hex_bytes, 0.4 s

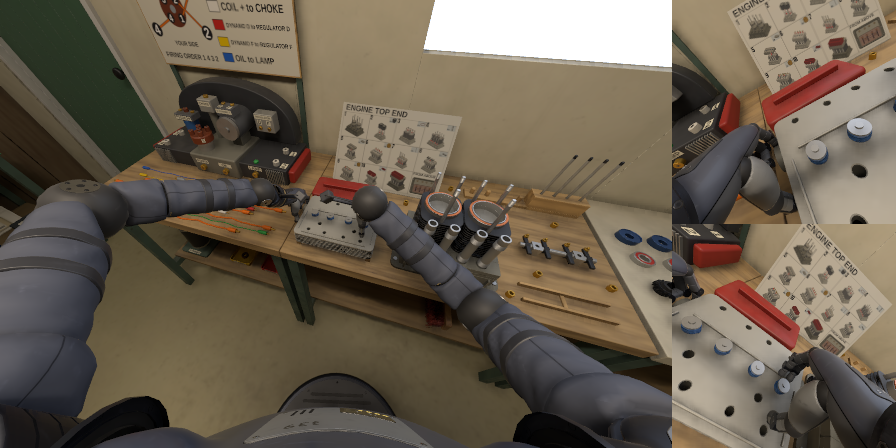R 85 520 439, 0 100 0, 29 0 96, 50, tips 14 14 124, 24 80 125, 6 79 125, -10 40 66, -21 39 59. L -110 571 536, 21 98 -1, -29 5 -96, 43, tips 15 -6 125, 15 -86 126, 6 -44 74, -10 -40 66, -22 -39 60. Base. Head 2 49. Camera 608, 0 76 65, 100 0 0

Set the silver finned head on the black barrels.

7F971680580080080090580080080080080080080081380B8008008008008008008078FA7F28008008008B88008008008008008008008008008008008008008008008028007FD800800
